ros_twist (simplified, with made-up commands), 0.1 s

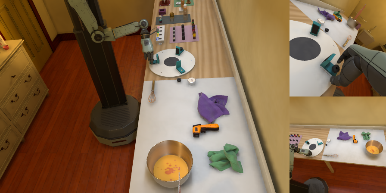R 160 427 34, -1 1 -100, 100 -6 -1, 36, tips 19 18 149, 19 94 150, 8 53 89, -14 48 79. Base. Camera 1621 335 1074, -72 -1 -70, 12 98 -14

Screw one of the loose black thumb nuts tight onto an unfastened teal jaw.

twist: {linear: {x: 0.001, y: 0.007, z: 0.003}, angular: {x: 0.02, y: 0.02, z: 0.84}}
gripper: {position: 0.037}
thumb: {thumb_x: 0.000, thumb_y: 0.000, thumb_z: 0.000}
index: {index_x: 0.000, index_y: 0.000, index_z: 0.000}
middle: {middle_x: 0.000, middle_y: 0.000, middle_z: 0.000}
ring: {ring_x: 0.000, ring_y: 0.000, ring_z: 0.000}
cmd_vel: {linear: {x: 0.000, y: 0.000}, angular: {z: 0.00}}
